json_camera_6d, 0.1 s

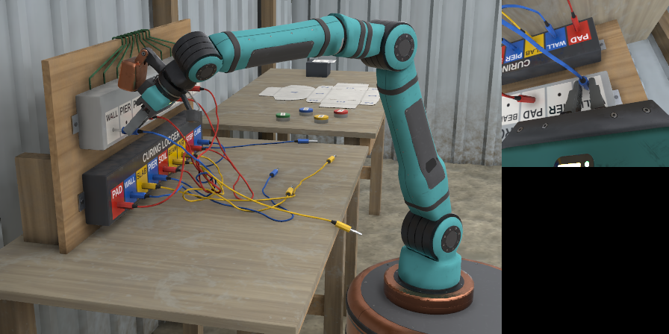R -260 -86 1570, -67 63 39, -27 28 -92, 15. Camera 637, -1 -95 -30
{"arm": {"position": [-0.260, -0.086, 1.570], "rotation": [0.695, 0.719, 0.016, -0.272, 0.283, -0.920], "gripper": 0.015}}

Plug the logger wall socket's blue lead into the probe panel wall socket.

{"arm": {"position": [-0.266, -0.087, 1.571], "rotation": [0.694, 0.720, 0.017, -0.273, 0.284, -0.919], "gripper": 0.007}}
